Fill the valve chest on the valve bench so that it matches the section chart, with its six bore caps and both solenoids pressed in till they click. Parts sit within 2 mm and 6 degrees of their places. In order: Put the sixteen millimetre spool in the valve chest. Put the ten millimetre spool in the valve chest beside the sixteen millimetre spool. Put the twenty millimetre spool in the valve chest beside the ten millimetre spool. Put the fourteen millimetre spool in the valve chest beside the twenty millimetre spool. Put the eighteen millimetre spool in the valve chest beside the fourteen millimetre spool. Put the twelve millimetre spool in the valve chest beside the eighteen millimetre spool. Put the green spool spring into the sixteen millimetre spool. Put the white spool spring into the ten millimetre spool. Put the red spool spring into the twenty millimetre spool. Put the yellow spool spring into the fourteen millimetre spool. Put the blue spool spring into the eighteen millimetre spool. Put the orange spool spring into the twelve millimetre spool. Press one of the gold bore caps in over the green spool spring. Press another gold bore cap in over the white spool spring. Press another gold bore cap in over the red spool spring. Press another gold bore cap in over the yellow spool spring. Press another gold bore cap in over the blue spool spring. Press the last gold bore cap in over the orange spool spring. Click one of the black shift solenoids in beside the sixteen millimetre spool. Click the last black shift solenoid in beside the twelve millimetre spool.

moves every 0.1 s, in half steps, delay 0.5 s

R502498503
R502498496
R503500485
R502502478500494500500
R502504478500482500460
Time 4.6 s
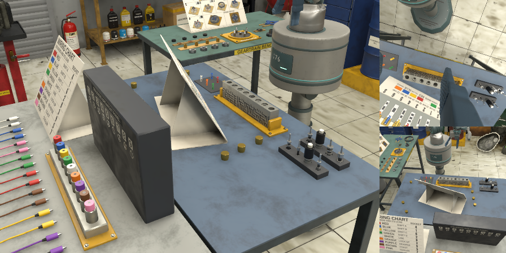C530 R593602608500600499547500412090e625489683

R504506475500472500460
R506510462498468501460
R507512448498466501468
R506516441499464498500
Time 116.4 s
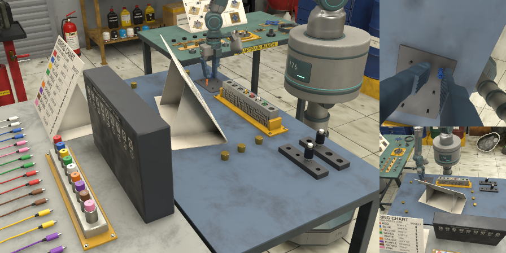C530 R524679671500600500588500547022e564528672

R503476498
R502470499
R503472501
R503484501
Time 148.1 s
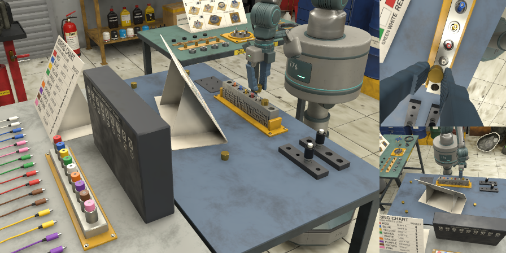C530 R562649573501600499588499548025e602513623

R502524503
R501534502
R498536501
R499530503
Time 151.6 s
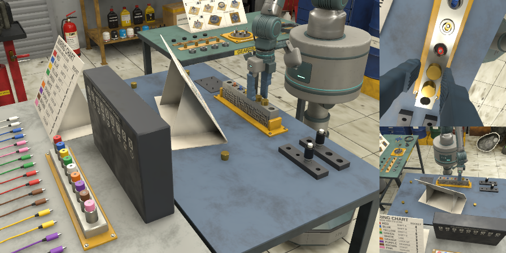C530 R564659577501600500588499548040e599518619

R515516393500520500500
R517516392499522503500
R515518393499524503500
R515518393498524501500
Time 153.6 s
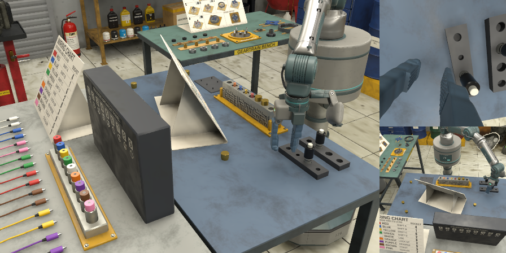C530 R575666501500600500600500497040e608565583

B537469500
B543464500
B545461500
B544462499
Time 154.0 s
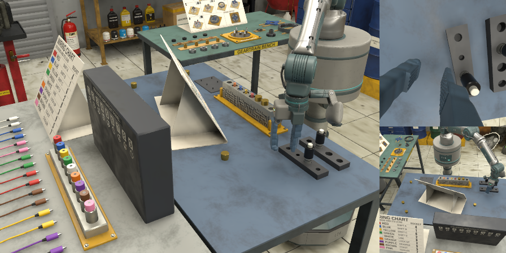C530 R573666501500600500600500497040e607565583

B539466499
B532473500
B522481500
hold
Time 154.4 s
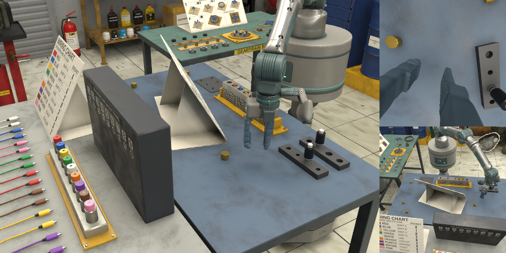C530 R552666506500600500600500497040e588565587

hold
hold
hold
hold
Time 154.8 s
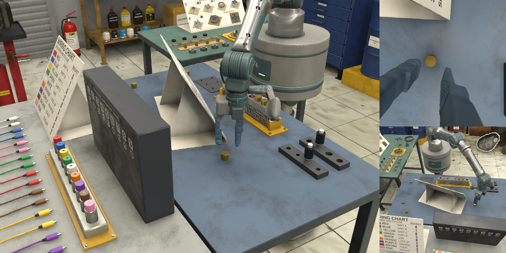C530 R533666510500600500600500497040e567565592

hold
hold
hold
R501508506
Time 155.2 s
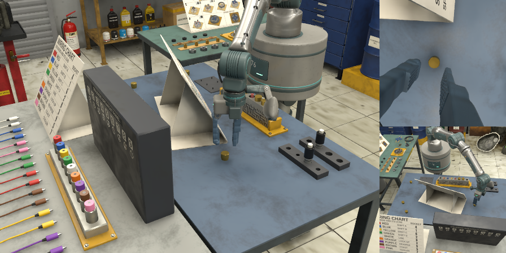C530 R531666510500600500600500497040e564565592

R499520507
R499526507
R499524507
R500512504
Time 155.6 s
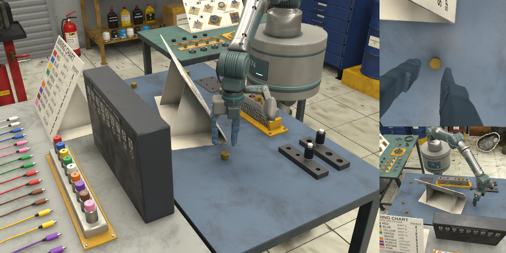C530 R531666511500600500600500497040e564565592

R500502504
hold
hold
hold
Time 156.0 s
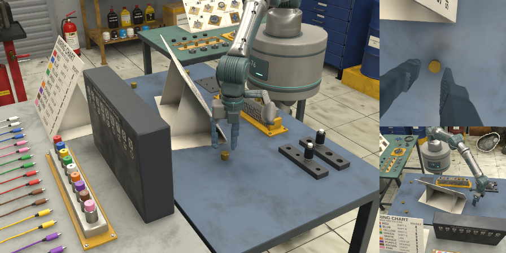C530 R531671511500600500600500497040e564567592

hold
hold
R500494504
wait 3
R500512504
R499526503
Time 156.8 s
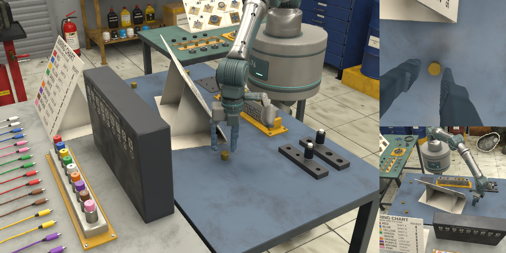C530 R530672512500600500600500497040e564568592

R499530503
R499522503
R500512504
R500506504
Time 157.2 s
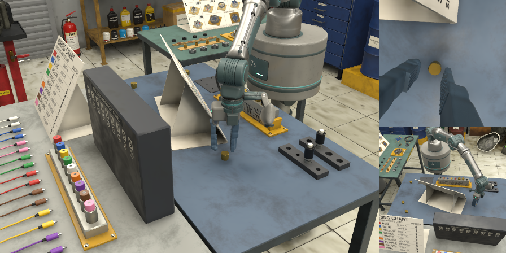C530 R530672512500600500600500497040e563568592

R499500503
R499498503
hold
R502496503500500500460
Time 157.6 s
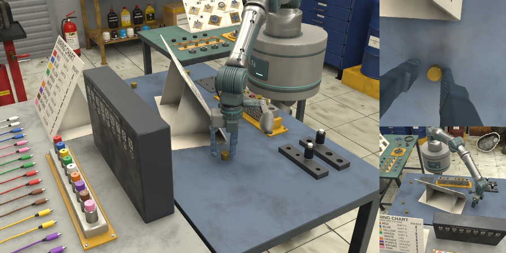C530 R530678512500600500600500497040e563572591

hold
hold
hold
hold
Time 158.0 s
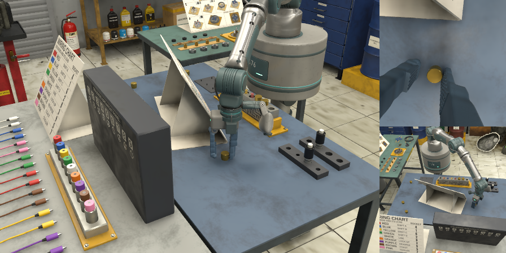C530 R530679512500600500600500497040e563573591

R500490504
R500482504
R499478503
R502480503
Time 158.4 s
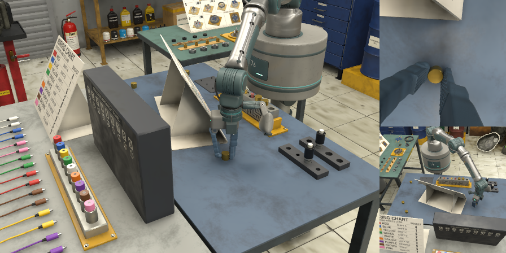C530 R530679512500600500600500497025e563574591

hold
hold
hold
hold
R501480506
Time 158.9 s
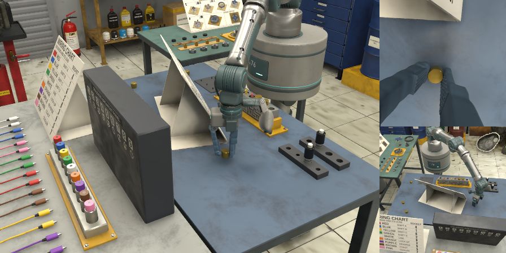C530 R530677512500600500600500497025e563572591

R505466513
R513454534498494501500
R524456558500488500500
R532454581500486500500
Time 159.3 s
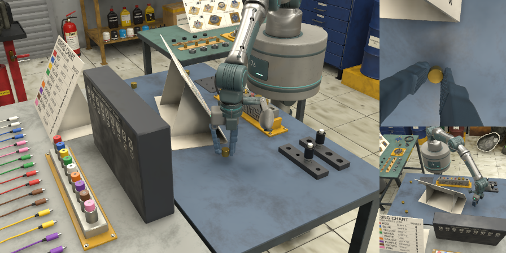C530 R530676512500600500600500497025e563571592

R538458596502486499500
R541460605502482499500
R542464607502476496500
R542466607502476496500
